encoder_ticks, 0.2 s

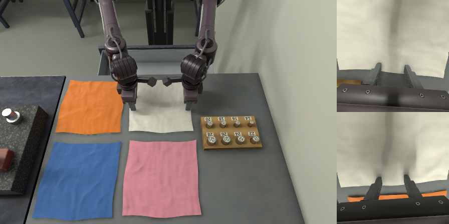R joints 23 -7 -17 61 -9 -84 -65, 541 -60 916, 0 0 -100, 100 5 0, 50. L joints 17 0 -5 70 -27 -87 -55, 527 160 917, -1 0 -100, -100 -6 1, 52. Torso joints 946. Base. Camera 979 100 1626, -49 -2 -87, -5 100 1
2309,1972,1853,2741,1940,1087,1304,50,2242,2045,1990,2847,1746,1058,1420,52,946,0,0,2048

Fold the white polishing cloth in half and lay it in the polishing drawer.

2311,1972,1852,2731,1941,1095,1305,50,2243,2047,1987,2841,1748,1064,1420,52,946,0,0,2048
